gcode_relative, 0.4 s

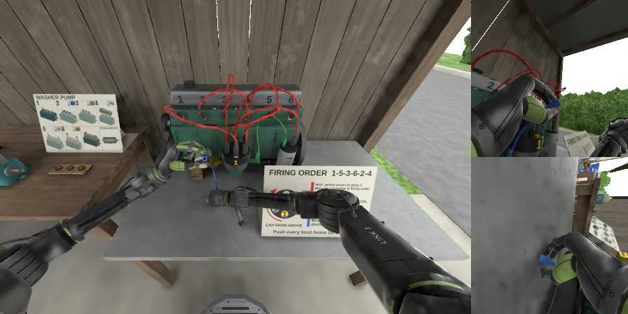R 548 84 22, 71 5 -70, -17 98 -11, 29, tips 15 24 125, 24 68 125, 6 69 126, -10 40 66, -22 39 59. L 469 104 359, -2 -100 -2, -51 2 -86, 9, tips 15 -34 124, 25 -57 126, 6 -58 125, -10 -42 56, -22 -41 51. Base. Head 0 41. Camera 107 2 677, 75 0 -66, 0 -100 0

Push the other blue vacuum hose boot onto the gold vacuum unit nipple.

T1 G91 G1 X0.0 Y0.0 Z0.0 A0.0 B0.0 C0.0 S18.6
T1 M100 (thumb) 0.1 5.6 -0.2
T1 M100 (index) -0.2 -5.2 -0.1
T1 M100 (middle) 0.0 -6.1 -0.1
T2 G91 G1 X-0.3 Y0.1 Z0.2 A0.0 B0.0 C0.0 S0.0
